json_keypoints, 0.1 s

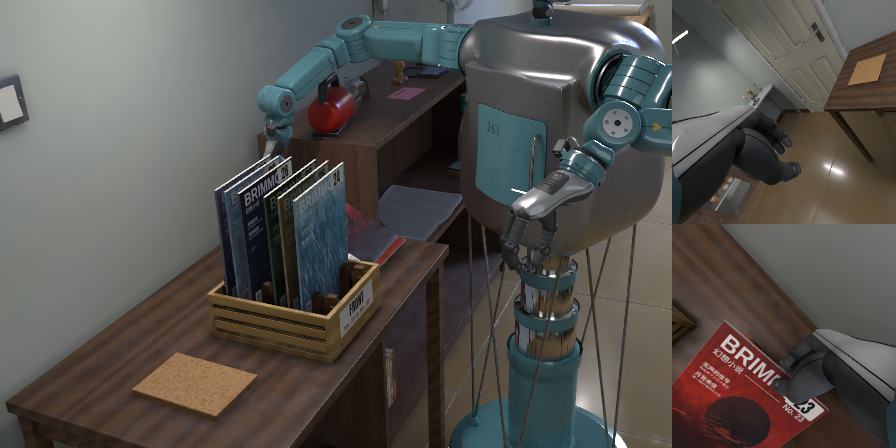R 408 -446 149, -32 47 -82, 46 -68 -57, 1, tips 15 39 122, 21 55 124, 4 57 123. L 437 382 313, 17 0 -99, -99 0 -17, 25, tips 15 -27 124, 22 -67 125, 4 -67 125. Base. Camera 1153 1123 842, -44 -80 -41, -86 51 -6
{"right": {"points": [446.8, -503.1, 247.2, 403.0, -438.9, 155.2, 412.9, -453.5, 142.8], "thumb": [15.1, 39.4, 122.4], "index": [20.7, 55.3, 123.8], "middle": [4.3, 56.5, 123.4]}, "left": {"points": [416.3, 381.8, 431.1, 414.6, 381.8, 309.1, 458.7, 381.7, 316.7], "thumb": [15.0, -27.1, 124.3], "index": [21.6, -66.9, 125.2], "middle": [4.0, -66.8, 125.2]}, "base": [0.0, 0.0, 0.000]}

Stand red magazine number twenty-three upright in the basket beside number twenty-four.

{"right": {"points": [429.6, -476.3, 294.2, 386.4, -414.3, 200.5, 395.7, -428.0, 189.2], "thumb": [17.1, 50.1, 118.4], "index": [20.0, 48.1, 120.8], "middle": [4.3, 52.8, 122.5]}, "left": {"points": [416.1, 381.9, 431.2, 414.5, 381.9, 309.1, 458.5, 381.9, 316.7], "thumb": [14.7, -27.7, 124.3], "index": [21.6, -67.0, 125.1], "middle": [4.0, -66.5, 125.3]}, "base": [0.1, 0.1, 0.000]}
